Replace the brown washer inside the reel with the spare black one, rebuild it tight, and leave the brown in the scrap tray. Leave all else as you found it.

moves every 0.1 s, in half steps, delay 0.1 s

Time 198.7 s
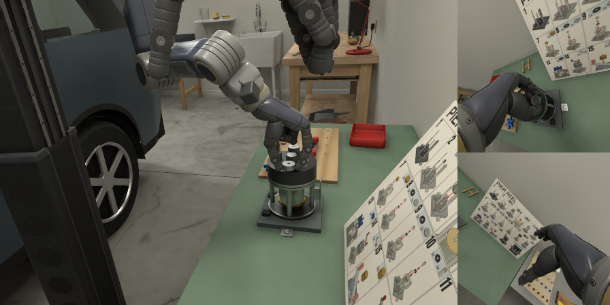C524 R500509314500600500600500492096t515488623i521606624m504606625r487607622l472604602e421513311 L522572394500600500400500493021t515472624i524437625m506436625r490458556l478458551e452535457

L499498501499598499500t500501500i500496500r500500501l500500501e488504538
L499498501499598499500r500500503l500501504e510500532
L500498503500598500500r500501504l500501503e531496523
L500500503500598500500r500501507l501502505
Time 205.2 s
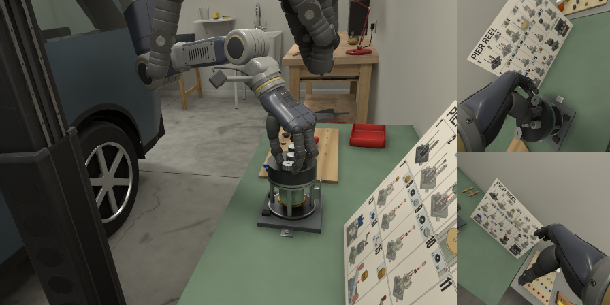C524 R500509314500600500600500492096t515488623i521606624m504606625r487607622l472604602e421513311 L522572394500600501442500581028t515475624i524433625m506432625r490459560l478460555e451536467

L497500503499600501500
L498500504500602500500l500500502
L498498504500602500500r500500502
L497498503500602500500l500500502
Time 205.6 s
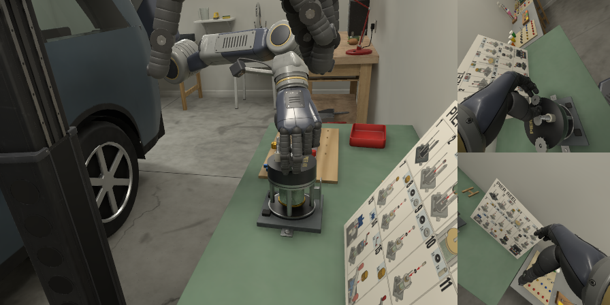C524 R500509314500600500600500492096t515488623i521606624m504606625r487607622l472604602e421513311 L522572394501600500513500599028t515475624i524432625m506432625r490461564l478460557e466532465

L499498501500604500500r500499501
L499498501500602500500r500499501l501501502e598426460
L497496503499572501500
L498498504500530500500
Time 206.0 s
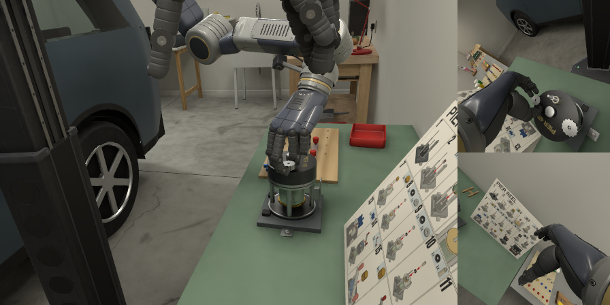C524 R500509314500600500600500492096t515488623i521606624m504606625r487607622l472604602e421513311 L523572394500600500577500564028t515474624i524432625m506432625r490460566l479461559e486519458

hold
hold
hold
hold
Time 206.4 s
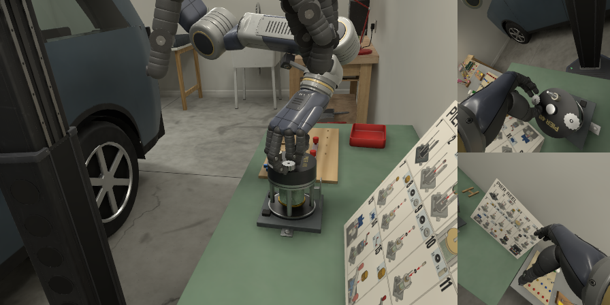C524 R500509314500600500600500492096t515488623i521606624m504606625r487607622l472604602e421513311 L522572394500600500581500559028t515474624i524432625m506432625r490460566l479461560e489516456

Lt500495500i500504500m500505500
hold
Lt500495500i500504500m500505500
Lt500500499i500504500m500505500
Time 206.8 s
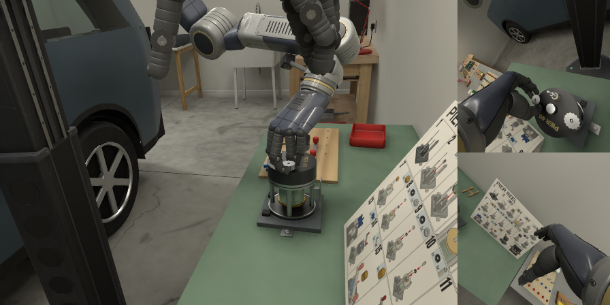C524 R500509314500600500600500492096t515488623i521606624m504606625r487607622l472604602e421513311 L523572394500600500581500559020t515471625i524436625m506437626r490460566l479461560e489516456

Lt500501500i500504500m500505500
Lt500497499i499500500m500501499
Lt501490498i499501499m500502498r500500499l500500499
Lt501484496i499504498m500504497r500500497l500500497
L498498504500488500500t502483495i499506498m500506497l501500497
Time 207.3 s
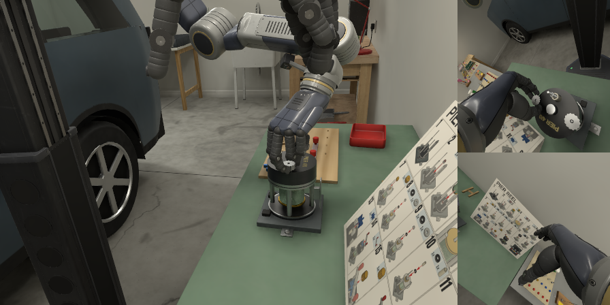C524 R500509314500600500600500492096t515488623i521606624m504606625r487607622l472604602e421513311 L522572394500600500581500559019t515471624i524437625m506438625r490460566l479461560e489516456

L497498503500448500500t502485496r500500497
L497498503500414500500t502486496r500500497l501499497
L496498504500400500500
L496498501500396500500r500500497l500500498
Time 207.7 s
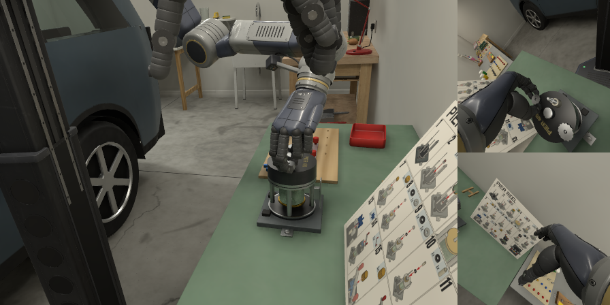C524 R500509314500600500600500492096t515488623i521606624m504606625r487607622l472604602e421513311 L523572394500600501555499583017t515469624i524437625m506438625r491460562l479461556e481523462

L496498501500396500500r500500497l500500498
L497498500499398499500
L497498500499400499500
L497498500500402500500r499499498l500499498
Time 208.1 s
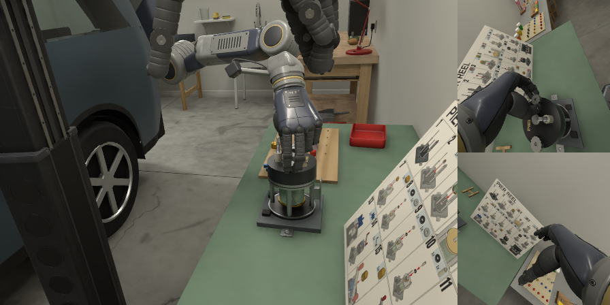C524 R500509314500600500600500492096t515488623i521606624m504606625r487607622l472604602e421513311 L522572394500600500481499598017t514469624i523437625m506438625r491460559l479460553e461533467

L497498500500402500500e448510490
L499498499501402499500e459506478
L499498499501402499500r500498499l500499499e477502469
L499500499501402499500
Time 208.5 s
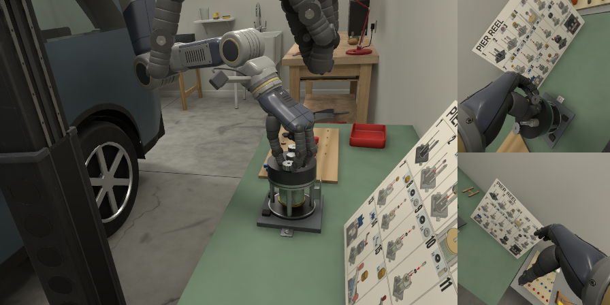C524 R500509314500600500600500492096t515488623i521606624m504606625r487607622l472604602e421513311 L522572394499600500420499560017t514469624i523437625m506438625r490459557l479459551e449536466

L499500499501400499500
L500498500501398499500e530486438
L500498500501398499500
L500498500501402499500
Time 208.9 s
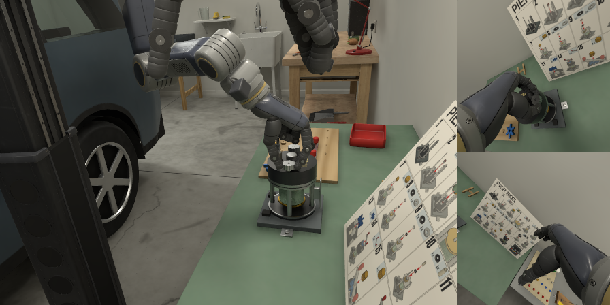C524 R500509314500600500600500492096t515488623i521606624m504606625r487607622l472604602e421513311 L522572394499600499401499489017t514470624i523437625m506439625r490458556l478459551e452534457

L500498500503434500500
hold
hold
L499498501500500500500
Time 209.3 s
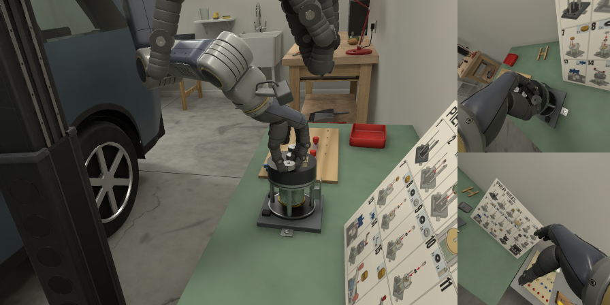C524 R500509313500600500600500492096t515488623i521606624m504606625r487607622l472604602e421513311 L522572394500600500417500444017t514470624i523438625m506438625r490458556l478459551e457530445

hold
hold
L500498500501504501500t503488497i500504499m500504499
L500498500501512501500t501495499i500502500m500502500
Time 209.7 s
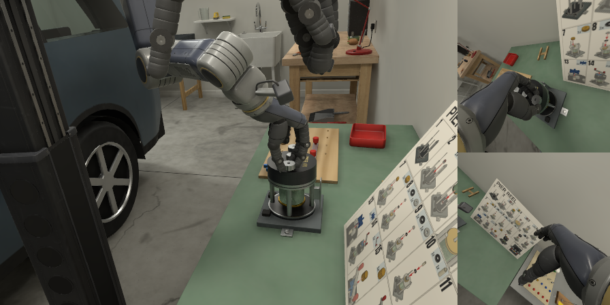C524 R500509314500600500600500492096t515488623i521606624m504606625r487607622l472604602e421513311 L522572394500600499417500444017t514470624i523438625m506439625r490458556l478459551e457531446

L501498501500546500500t500501500i500499500m500499500
L500500500500582500500t500502500i500498500m500498500
L497500503501600499500t499502500i500496500m500496500
L497500503501604499500t499502500m500496500
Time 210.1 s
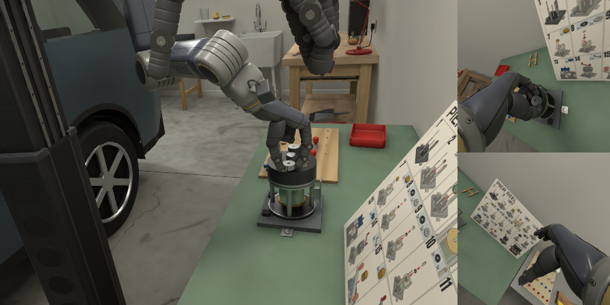C524 R500509314500600500600500492096t515488623i521606624m504606625r487607622l472604602e421513311 L523572394500600499404499474020t515472625i524437625m506437625r490458556l478459551e454533453

L496498501500602500500
L497498500500600500500e490504536
L497500500499598499500t500501500m500499500r500500503l500500502e511500530
L499500501499598499500t501501500i500499500m500499500r500501504l500501503e533498524
